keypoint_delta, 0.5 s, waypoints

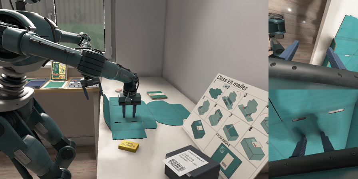R -19 425 948, -2 99 16, -99 0 -17, 40. L -236 392 1156, 24 97 2, 96 -24 14, 80. Base. Camera 441, 1 29 96, 100 -2 0

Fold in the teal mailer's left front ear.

R497513499503500499494500497 L559495484476500496555489508
